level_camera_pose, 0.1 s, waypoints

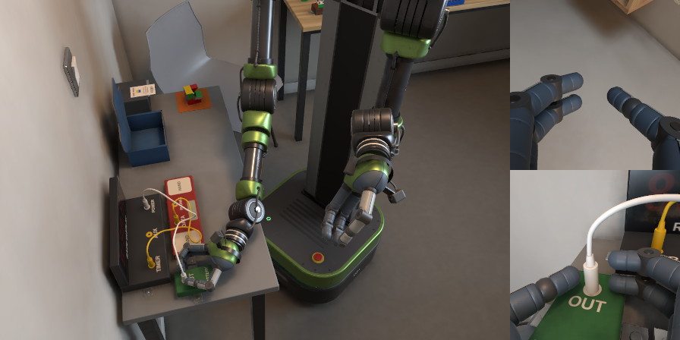R -196 934 517, -86 10 -50, -50 -4 86, 23, tips 0 -21 129, 12 19 131, -12 19 131. L 132 616 416, -47 49 -74, 28 -71 -64, 23, tips 0 20 145, 12 -19 147, -12 -19 147. Base. Camera 979, -1 73 68, 100 2 0
R451733379414510450450496586023t500500500i500500500m500500500 L533654354453549426528429436023t500500500i500500500m500500500 B500500500

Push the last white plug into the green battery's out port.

R451733379414510450450496586022t500501500i500501500m500501500 Li500500499m500500499
